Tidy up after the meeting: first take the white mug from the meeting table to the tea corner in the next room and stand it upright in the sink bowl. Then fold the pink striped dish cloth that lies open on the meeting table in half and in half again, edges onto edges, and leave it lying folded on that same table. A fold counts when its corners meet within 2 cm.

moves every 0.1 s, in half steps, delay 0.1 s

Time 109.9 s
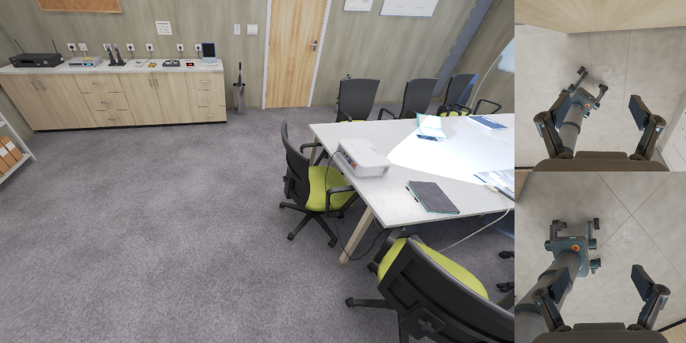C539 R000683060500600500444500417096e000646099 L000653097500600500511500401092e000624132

B452559549
B452558548
B453558548
B454557547
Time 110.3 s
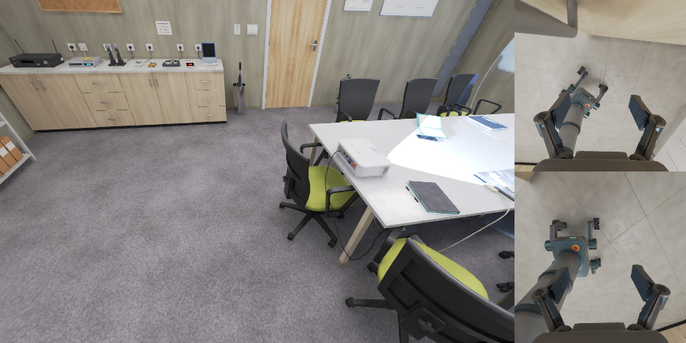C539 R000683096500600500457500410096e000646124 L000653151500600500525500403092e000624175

B454556546
B455555545
B457554544
B458552543
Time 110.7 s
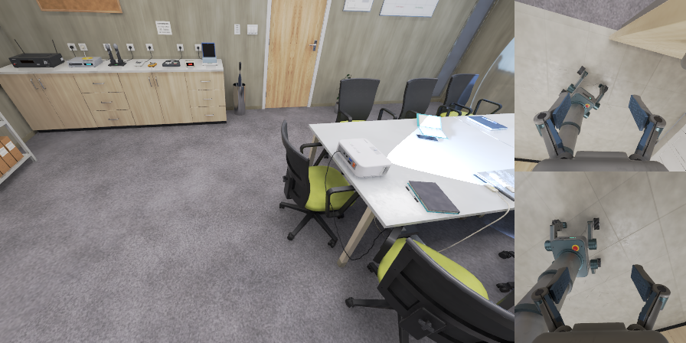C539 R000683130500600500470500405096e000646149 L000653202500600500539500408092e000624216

B458551542
B460549540
B462548539
B464546537
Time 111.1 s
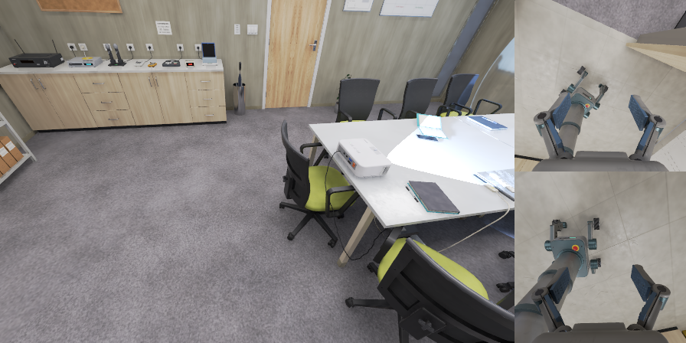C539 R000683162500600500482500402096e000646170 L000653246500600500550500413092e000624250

B465544536
B467542534
B468540532
B470537530
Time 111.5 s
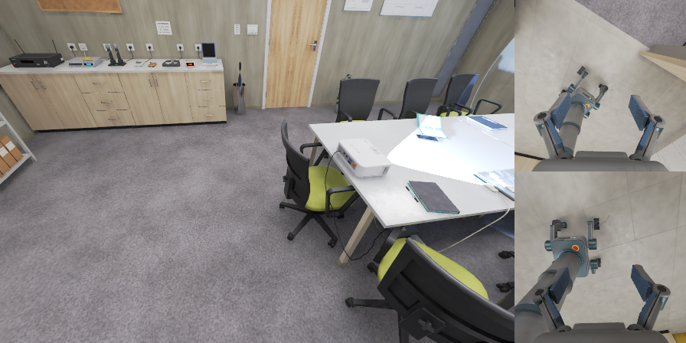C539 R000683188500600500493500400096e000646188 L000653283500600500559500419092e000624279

B472535529
B475533527
B477530524
B479527522
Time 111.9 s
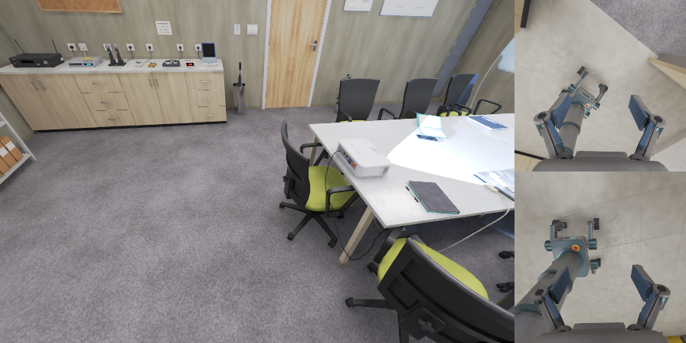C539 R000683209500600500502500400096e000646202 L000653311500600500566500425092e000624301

B481525520
B483522518
B485519515
B487516513
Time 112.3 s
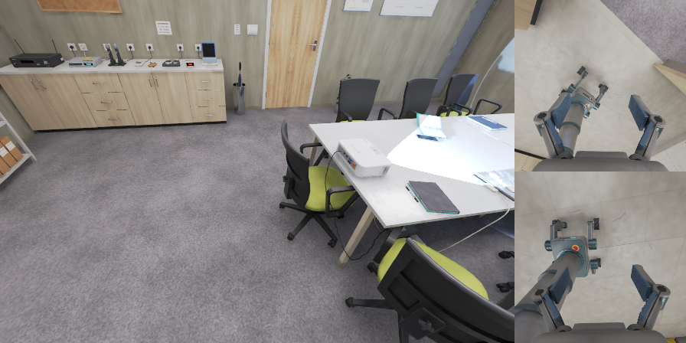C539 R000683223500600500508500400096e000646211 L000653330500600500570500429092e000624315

B490514511
B492511509
B494508506
B496505503
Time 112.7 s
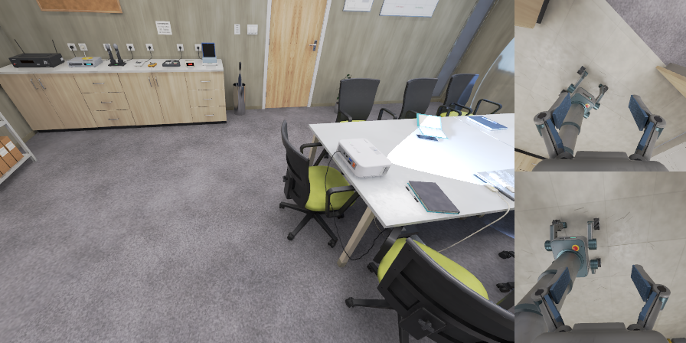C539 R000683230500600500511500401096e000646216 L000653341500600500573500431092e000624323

hold
hold
L498498496
L490504497500504500500
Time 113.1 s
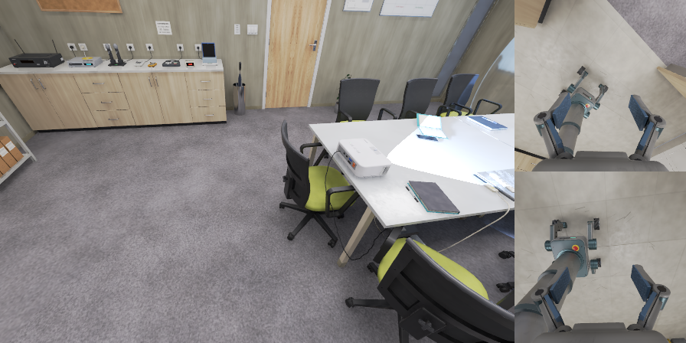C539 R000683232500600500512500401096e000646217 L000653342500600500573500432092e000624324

L480512496500510500494
L464524496500516500500
L450538494500524500488
L439550491500532500500
